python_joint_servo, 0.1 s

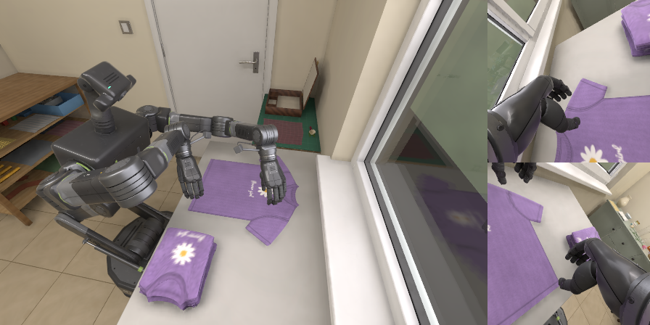R joints 128 5 -97 113 -85 110 -29, 401 -8 118, 0 0 -100, 66 -75 0, 44, tips 15 18 124, 21 76 126, 4 76 125, -12 77 122, -28 79 109. L joints 95 17 -58 63 79 -77 -16, 662 39 120, 0 0 -100, -54 84 0, 52, tips 15 -14 124, 21 -80 126, 4 -80 125, -12 -81 122, -27 -83 110. Torso joints 151. Base. Camera 726 -498 749, -21 72 -66, 96 28 1
right.servo_j([2.227, 0.086, -1.686, 1.964, -1.489, 1.921, -0.498])
right.gripper.move(0.044)
right.move_thumb(0.015, 0.018, 0.124)
right.move_index(0.021, 0.076, 0.126)
right.move_middle(0.004, 0.076, 0.125)
right.move_ring(-0.012, 0.077, 0.122)
right.move_little(-0.028, 0.079, 0.109)
left.servo_j([1.659, 0.295, -1.015, 1.105, 1.386, -1.347, -0.285])
left.gripper.move(0.052)
left.move_thumb(0.015, -0.014, 0.124)
left.move_index(0.021, -0.080, 0.126)
left.move_middle(0.004, -0.080, 0.125)
left.move_ring(-0.012, -0.081, 0.122)
left.move_little(-0.027, -0.083, 0.110)
torso.move(0.151)
base.move(0.000, 0.000, 0.000)

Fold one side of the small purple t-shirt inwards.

right.servo_j([2.183, 0.031, -1.724, 1.957, -1.465, 1.917, -0.349])
right.move_thumb(0.015, 0.017, 0.124)
right.move_middle(0.004, 0.077, 0.125)
right.move_little(-0.027, 0.079, 0.109)
left.servo_j([1.650, 0.207, -1.038, 0.965, 1.424, -1.306, -0.438])
left.move_thumb(0.015, -0.013, 0.124)
torso.move(0.150)
